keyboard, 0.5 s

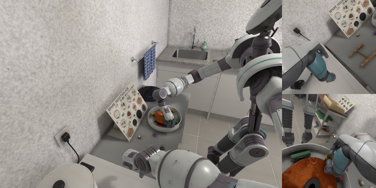R 174 873 849, 1 100 1, 35 1 -94, 9, tips 24 34 134, 27 74 135, 9 54 93. L -67 748 432, -1 100 0, 77 1 -63, 50, tips 21 -10 153, 21 -106 155, 8 -54 93. Base. Camera 1702, -2 56 83, 100 4 0

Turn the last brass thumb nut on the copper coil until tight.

R> a1 r1 w4 e53 j1 x5 thumb 1 2 -1 index 0 -2 0 middle 0 0 -6 L> x1
